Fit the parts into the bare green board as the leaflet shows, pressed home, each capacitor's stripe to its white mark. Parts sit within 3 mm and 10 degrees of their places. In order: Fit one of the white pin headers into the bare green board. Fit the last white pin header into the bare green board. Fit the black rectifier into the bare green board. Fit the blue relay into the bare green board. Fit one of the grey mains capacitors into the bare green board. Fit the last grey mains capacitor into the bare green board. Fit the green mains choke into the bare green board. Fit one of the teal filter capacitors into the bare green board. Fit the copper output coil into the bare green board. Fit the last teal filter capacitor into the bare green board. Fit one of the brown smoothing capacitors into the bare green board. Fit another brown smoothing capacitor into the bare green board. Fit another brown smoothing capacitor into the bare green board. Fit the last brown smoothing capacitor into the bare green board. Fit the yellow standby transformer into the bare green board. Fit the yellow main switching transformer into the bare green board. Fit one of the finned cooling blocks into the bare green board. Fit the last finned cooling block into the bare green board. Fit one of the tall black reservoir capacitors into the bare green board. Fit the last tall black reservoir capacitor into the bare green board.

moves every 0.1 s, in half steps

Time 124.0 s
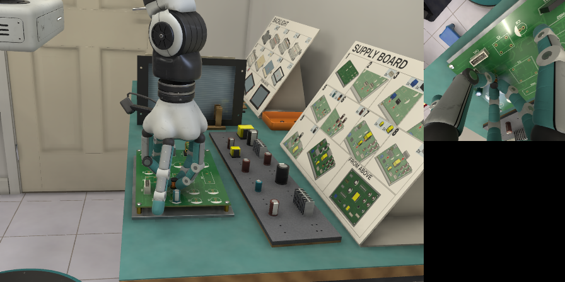C521 R489582416501600501599499516007t500488645i589471645m507509646r493509646l400467640e444429437

R497508499
R497508499
Rr512487489
hold
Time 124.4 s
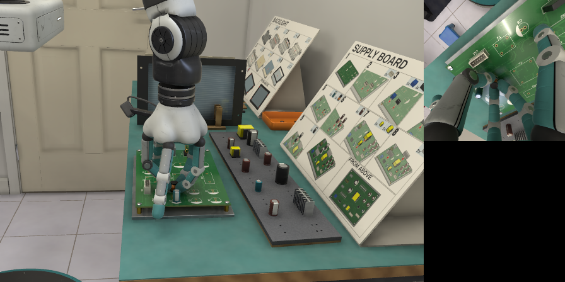C521 R489584415501600501599499516007t500488645i589471645m507509646r493509646l400467640e444429437

hold
R498512501
R498518501
R496520502
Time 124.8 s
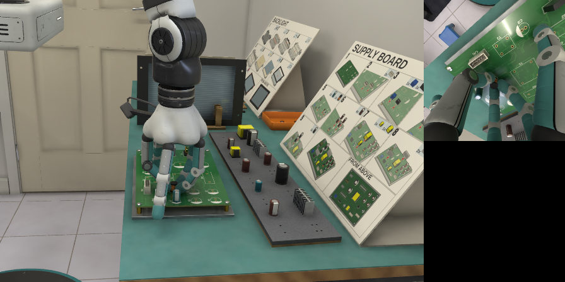C521 R488584415501600501599499516007t500488645i589471645m507509646r493509645l400467640e445430436

R498520501r510486490
R498516501
R498510501
R497504499
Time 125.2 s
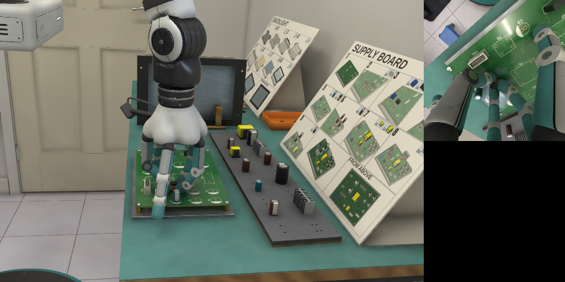C521 R488584416501600501599499516007t500488645i589471645m506508646r493509645l400467640e445430436

R497500499
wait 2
Rt500514491m492489492r508489492
Rt500505497m497496497r503496497
Rt500499500m500501500r500501500
hold
